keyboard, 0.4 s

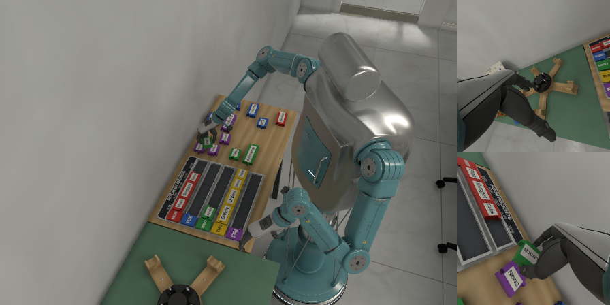R -127 1359 1281, 0 100 1, -99 0 -12, 29, tips 15 17 124, 16 76 125, 7 45 64. L 81 1127 616, 0 100 0, 96 0 29, 96, tips 15 12 123, 21 -106 124, 4 -106 125. Base. Camera 1450, -1 75 66, 100 2 0

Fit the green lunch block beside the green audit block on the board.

R> d11 r15 s82 k1 q30 x15
